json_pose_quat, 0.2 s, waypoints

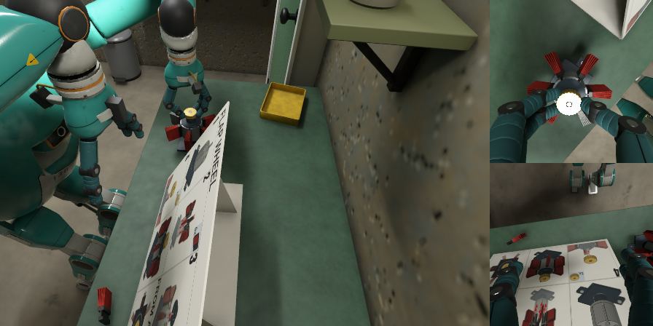R 411 -157 219, 0 0 -100, 0 100 0, 126, tips 0 -75 146, 12 74 147, -12 74 147. L 457 108 115, 1 -1 -100, -82 -58 0, 23, tips 0 19 144, 12 -21 146, -12 -21 146. Base. Camera 644 -435 591, -4 64 -77, 99 13 6
{"right": {"position": [0.411, -0.157, 0.219], "rotation": [0.000, 0.000, -1.000, -0.001], "gripper": 0.126, "thumb": [0.000, -0.075, 0.146], "index": [0.012, 0.074, 0.147], "middle": [-0.012, 0.074, 0.147]}, "left": {"position": [0.457, 0.108, 0.115], "rotation": [0.001, 0.888, -0.460, 0.004], "gripper": 0.023, "thumb": [0.000, 0.019, 0.144], "index": [0.012, -0.021, 0.146], "middle": [-0.012, -0.021, 0.146]}, "base": [0.000, 0.000, 0.000]}

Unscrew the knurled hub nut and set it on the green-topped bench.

{"right": {"position": [0.410, -0.157, 0.219]}, "left": {"position": [0.457, 0.109, 0.116], "rotation": [0.000, 0.970, -0.245, 0.005], "gripper": 0.009, "thumb": [0.000, -0.008, 0.130], "index": [0.012, 0.003, 0.136], "middle": [-0.012, 0.002, 0.137]}}
